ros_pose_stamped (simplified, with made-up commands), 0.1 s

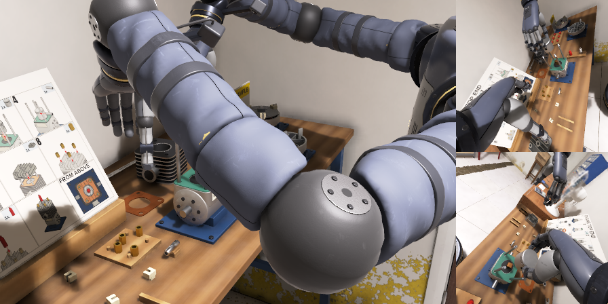R 518 -26 1065, 0 0 -100, 23 97 0, 39, tips 15 20 124, 21 74 125, 3 73 125, -14 101 123, -31 99 104. L 515 244 1092, 0 0 -100, -52 85 0, 96, tips 15 12 123, 21 -106 124, 4 -106 125, -13 -107 122, -28 -104 102. Base. Camera 225 841 1380, 24 -88 -42, -97 -26 -1
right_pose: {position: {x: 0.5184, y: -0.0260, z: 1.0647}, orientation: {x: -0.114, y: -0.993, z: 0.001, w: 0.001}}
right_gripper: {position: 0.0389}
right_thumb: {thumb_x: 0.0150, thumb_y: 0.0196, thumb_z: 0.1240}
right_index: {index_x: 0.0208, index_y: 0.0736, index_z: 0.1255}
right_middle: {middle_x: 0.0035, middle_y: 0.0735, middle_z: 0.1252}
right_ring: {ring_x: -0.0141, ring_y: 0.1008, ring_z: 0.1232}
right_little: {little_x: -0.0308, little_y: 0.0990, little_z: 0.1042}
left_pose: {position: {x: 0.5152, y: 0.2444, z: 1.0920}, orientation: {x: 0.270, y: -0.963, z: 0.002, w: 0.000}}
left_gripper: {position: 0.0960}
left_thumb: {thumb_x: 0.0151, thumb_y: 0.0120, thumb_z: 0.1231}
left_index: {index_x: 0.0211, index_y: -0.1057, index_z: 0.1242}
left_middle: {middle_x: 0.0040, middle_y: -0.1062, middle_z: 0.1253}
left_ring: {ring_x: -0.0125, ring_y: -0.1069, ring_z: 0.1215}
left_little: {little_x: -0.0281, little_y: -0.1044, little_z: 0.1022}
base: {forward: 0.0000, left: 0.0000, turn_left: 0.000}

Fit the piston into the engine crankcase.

right_pose: {position: {x: 0.5180, y: -0.0262, z: 1.0517}, orientation: {x: -0.118, y: -0.993, z: -0.007, w: -0.003}}
right_gripper: {position: 0.0241}
right_thumb: {thumb_x: 0.0172, thumb_y: 0.0399, thumb_z: 0.1192}
right_index: {index_x: 0.0202, index_y: 0.0599, index_z: 0.1227}
right_middle: {middle_x: 0.0040, middle_y: 0.0661, middle_z: 0.1231}
right_ring: {ring_x: -0.0142, ring_y: 0.1010, ring_z: 0.1232}
left_pose: {position: {x: 0.5151, y: 0.2444, z: 1.0920}, orientation: {x: 0.270, y: -0.963, z: 0.002, w: 0.000}}
